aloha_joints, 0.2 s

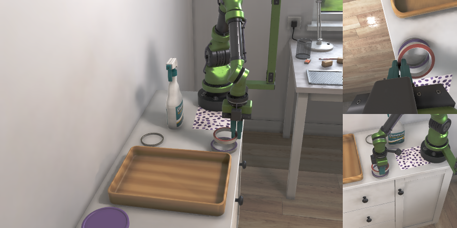R joints -28 21 -13 120 -5 46 -1, 338 104 857, 0 0 -100, 0 -100 0, 9. Camera 1457 169 1558, -85 -22 -48, -22 97 -6
[-0.491, 0.367, -0.219, 2.091, -0.090, 0.811, -0.020, 0.10]

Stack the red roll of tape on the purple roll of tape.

[-0.489, 0.376, -0.218, 2.092, -0.084, 0.799, -0.020, 0.00]
